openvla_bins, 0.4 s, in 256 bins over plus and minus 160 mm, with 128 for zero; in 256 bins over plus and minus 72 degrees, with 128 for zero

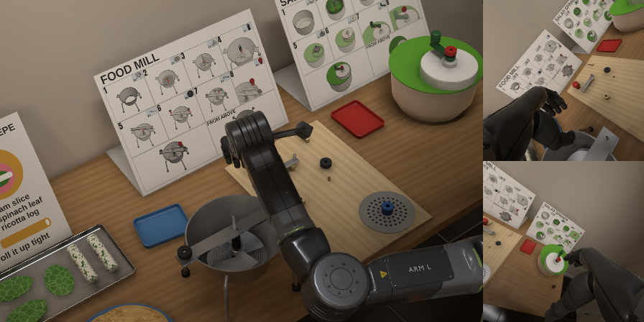R 512 -283 1548, 6 71 70, -41 -62 67, 96, tips 15 -12 123, 21 106 124, 4 106 125, -13 107 122, -28 104 102. L 23 22 1606, 6 72 69, 17 68 -72, 44, tips 15 -17 124, 21 -76 125, 4 -76 125, -12 -77 122, -28 -78 109. Base. Camera 1350, -6 -71 -70

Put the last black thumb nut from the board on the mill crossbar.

128 128 128 128 128 128 255 128 128 128 128 128 128 128 128 128 128 128 128 128 128 128 171 112 186 127 123 123 118 128 128 128 128 128 128 128 128 128 128 128 128 128 128 128 128 128 128
